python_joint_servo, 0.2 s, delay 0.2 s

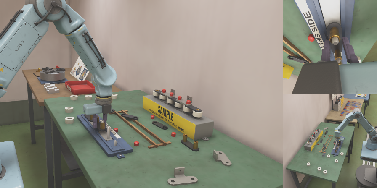R joints -18 33 -6 114 -5 39 89, 507 107 41, 0 0 -100, -100 2 0, 29. Torso joints 530. Base. Camera 133 -800 454, 50 82 -28, 86 -50 5
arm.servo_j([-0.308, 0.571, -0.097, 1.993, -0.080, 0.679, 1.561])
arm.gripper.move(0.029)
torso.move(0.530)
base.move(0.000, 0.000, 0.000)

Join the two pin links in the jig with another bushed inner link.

arm.servo_j([-0.305, 0.587, -0.095, 1.997, -0.071, 0.656, 1.563])
arm.gripper.move(0.001)
